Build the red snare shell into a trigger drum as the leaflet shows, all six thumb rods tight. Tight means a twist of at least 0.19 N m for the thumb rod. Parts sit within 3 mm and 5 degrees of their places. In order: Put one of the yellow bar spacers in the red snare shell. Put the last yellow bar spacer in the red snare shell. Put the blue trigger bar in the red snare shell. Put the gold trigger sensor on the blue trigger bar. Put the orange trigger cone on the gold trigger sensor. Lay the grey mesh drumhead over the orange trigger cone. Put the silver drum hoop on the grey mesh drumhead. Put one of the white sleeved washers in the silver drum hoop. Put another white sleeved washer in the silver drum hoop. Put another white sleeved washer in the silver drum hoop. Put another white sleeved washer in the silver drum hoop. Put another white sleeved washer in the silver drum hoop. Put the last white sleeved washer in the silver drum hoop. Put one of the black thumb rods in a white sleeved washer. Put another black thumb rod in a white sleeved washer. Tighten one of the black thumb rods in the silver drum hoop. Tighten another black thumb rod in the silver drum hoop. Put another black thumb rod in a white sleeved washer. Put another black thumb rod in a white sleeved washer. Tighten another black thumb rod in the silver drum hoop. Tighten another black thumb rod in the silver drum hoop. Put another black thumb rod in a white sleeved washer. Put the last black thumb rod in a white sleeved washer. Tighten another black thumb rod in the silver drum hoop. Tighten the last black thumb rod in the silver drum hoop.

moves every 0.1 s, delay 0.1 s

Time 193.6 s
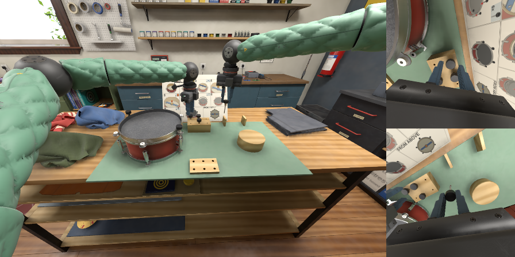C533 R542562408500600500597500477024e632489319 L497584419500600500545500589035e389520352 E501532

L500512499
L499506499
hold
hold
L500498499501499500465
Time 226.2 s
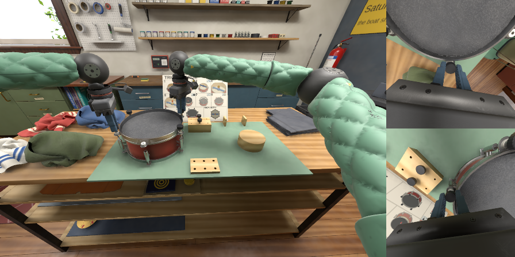C533 R486571400500600500451500413024e603528353 L422572361500600500533500406024e322515285 E501532

R500499499500545500500 L501498499500537500500
R500499499500555500500 L501498499500545500500e501505507
R501499499500556500500 L501498499500545500500
R501499499500557500500e495488498 L501498499500545500500
R501499499500557500500 L501498499500545500500e501505506
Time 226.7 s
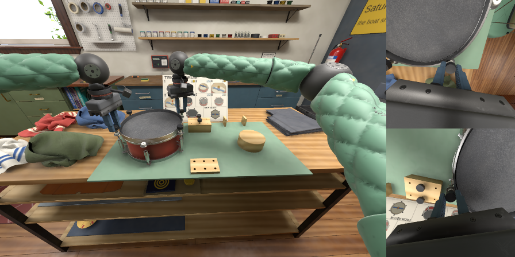C533 R486572400500600500407500464024e603524352 L422572361500600500477500403024e321517286 E501532

R501499499501556500500 L501498499500545500500
R502499500501556500500 L501498499500545500500
R502499499500555500500e494489498 L501498499500545500500e501505506
R502499499500555500500 L501498499500544500500
R502499499500555499500 L501498499500544500500
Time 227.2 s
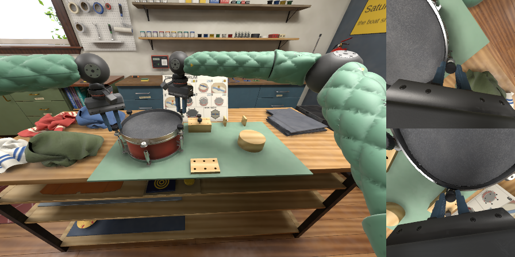C533 R486571399500600500420500560024e603516350 L423572361500600499413500451024e321520287 E501532

R502499499500555499500e492487498 L501498499500545500500e500506505
R503499499500555499500 L501498499500545500500
R503499499500556500500 L501498499500545500500e500504504
R503499498500555500500e491485496 L501498499500545499500
R503499498500555499500 L501498499500545499500
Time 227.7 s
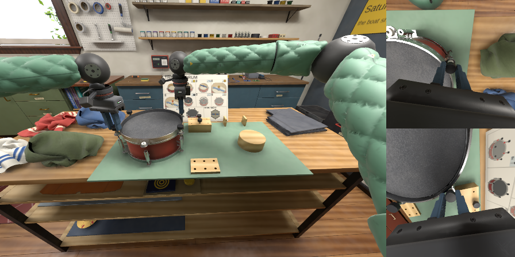C533 R486571400500600500507500600024e602508347 L423572361499600499404500529024e321522288 E501532

R503499498500555499500 L501498499500544500500e499506504
R503499498499556499500 L501498499500546500500
R503499498499555499500e487483496 L501498499500545500500e500505504
R503499497500556499500 L501498499500545500500
R502499497500555499500 L501498499500545500500e500505504
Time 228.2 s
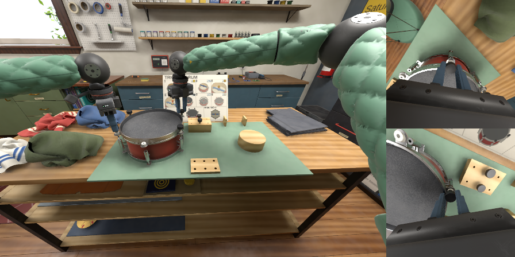C533 R486571400499600500588500548024e599498343 L423572361499600500456500590024e320525288 E501532

R502499497499554499500 L501498499500544500500
R502499497499556500500e483481494 L501498499500545500500
R502499497499556499500 L501498499500545499500
R502499497500555499500 L501498499500545499500e501505504
R501499497500551499510 L501498499500542500510
